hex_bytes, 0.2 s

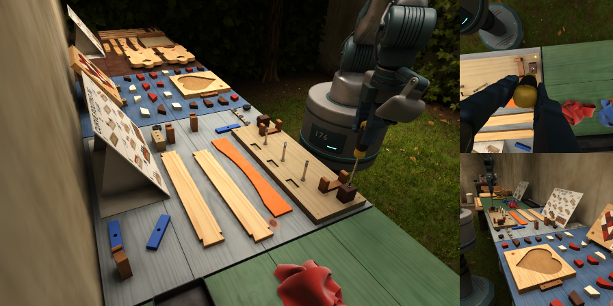R 342 359 584, 0 100 -1, 7 -1 -100, 33. Base. Camera 597, 2 58 82, 100 -3 0

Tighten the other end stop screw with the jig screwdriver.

7DF7E78027F37F2A8CBF3800800800
